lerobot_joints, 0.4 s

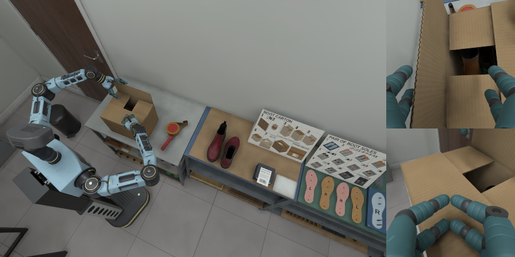R joints 85 46 -97 108 112 -24 57, 485 31 262, 20 85 -49, 97 -23 0, 0, tips 19 -9 130, 19 8 129, -19 6 126, -19 -8 127. L joints 101 52 -94 84 112 -61 39, 608 190 337, 35 -50 -80, -93 -25 -25, 99, tips 19 57 131, 19 -58 131, -19 -58 131, -19 58 131. Torso joints 809. Base. Camera 216 -748 1482, 36 27 -89, 60 -80 0
{"right_j1.pos": 84.6, "right_j2.pos": 45.5, "right_j3.pos": -96.9, "right_j4.pos": 108.4, "right_j5.pos": 112.0, "right_j6.pos": -24.0, "right_j7.pos": 56.6, "right_grip.pos": 0, "right_thumb_x.pos": 19.0, "right_thumb_y.pos": -8.6, "right_thumb_z.pos": 129.7, "right_index_x.pos": 18.6, "right_index_y.pos": 7.6, "right_index_z.pos": 128.7, "right_middle_x.pos": -18.6, "right_middle_y.pos": 6.1, "right_middle_z.pos": 126.2, "right_ring_x.pos": -18.6, "right_ring_y.pos": -8.5, "right_ring_z.pos": 127.5, "left_j1.pos": 101.0, "left_j2.pos": 52.3, "left_j3.pos": -93.8, "left_j4.pos": 84.2, "left_j5.pos": 111.7, "left_j6.pos": -61.3, "left_j7.pos": 38.9, "left_grip.pos": 89, "left_thumb_x.pos": 19.0, "left_thumb_y.pos": 57.5, "left_thumb_z.pos": 131.2, "left_index_x.pos": 18.6, "left_index_y.pos": -58.0, "left_index_z.pos": 131.0, "left_middle_x.pos": -18.6, "left_middle_y.pos": -57.7, "left_middle_z.pos": 131.2, "left_ring_x.pos": -18.6, "left_ring_y.pos": 58.1, "left_ring_z.pos": 131.3, "t1.pos": 808.7, "forward.pos": 0.0, "left.pos": 0.0, "turn_left.pos": 0.0}

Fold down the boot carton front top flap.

{"right_j1.pos": 84.4, "right_j2.pos": 45.4, "right_j3.pos": -97.0, "right_j4.pos": 108.2, "right_j5.pos": 112.1, "right_j6.pos": -24.0, "right_j7.pos": 56.4, "right_grip.pos": 0, "right_thumb_x.pos": 19.0, "right_thumb_y.pos": 11.1, "right_thumb_z.pos": 118.0, "right_index_x.pos": 18.6, "right_index_y.pos": -20.5, "right_index_z.pos": 109.4, "right_middle_x.pos": -18.6, "right_middle_y.pos": -16.0, "right_middle_z.pos": 110.5, "right_ring_x.pos": -18.6, "right_ring_y.pos": 16.3, "right_ring_z.pos": 109.7, "left_j1.pos": 101.1, "left_j2.pos": 58.3, "left_j3.pos": -94.0, "left_j4.pos": 96.4, "left_j5.pos": 110.6, "left_j6.pos": -61.6, "left_j7.pos": 46.7, "left_grip.pos": 89, "left_thumb_x.pos": 19.0, "left_thumb_y.pos": 57.6, "left_thumb_z.pos": 131.2, "left_index_x.pos": 18.6, "left_index_y.pos": -58.3, "left_index_z.pos": 130.9, "left_middle_x.pos": -18.6, "left_middle_y.pos": -58.1, "left_middle_z.pos": 131.1, "left_ring_x.pos": -18.6, "left_ring_y.pos": 58.4, "left_ring_z.pos": 131.3, "t1.pos": 808.3, "forward.pos": -0.1, "left.pos": -0.1, "turn_left.pos": 0.0}
